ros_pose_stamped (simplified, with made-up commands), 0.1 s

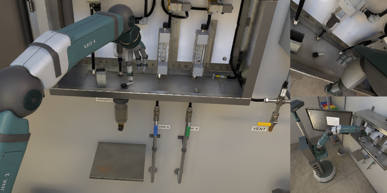R 631 -283 96, -9 -8 -99, 95 -32 -7, 70, tips 15 4 125, 21 89 126, 4 89 125. Camera -242 -345 584, 83 3 -55, 5 -100 3
pose: {position: {x: 0.6306, y: -0.2829, z: 0.0963}, orientation: {x: 0.809, y: 0.584, z: -0.061, w: 0.004}}
gripper: {position: 0.0701}
thumb: {thumb_x: 0.0151, thumb_y: 0.0043, thumb_z: 0.1246}
index: {index_x: 0.0214, index_y: 0.0894, index_z: 0.1256}
middle: {middle_x: 0.0041, middle_y: 0.0893, middle_z: 0.1254}

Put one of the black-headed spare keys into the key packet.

pose: {position: {x: 0.6097, y: -0.3398, z: 0.0865}, orientation: {x: 0.863, y: 0.502, z: -0.041, w: -0.039}}
gripper: {position: 0.0699}
thumb: {thumb_x: 0.0152, thumb_y: 0.0042, thumb_z: 0.1246}
index: {index_x: 0.0214, index_y: 0.0896, index_z: 0.1256}
middle: {middle_x: 0.0042, middle_y: 0.0889, middle_z: 0.1253}
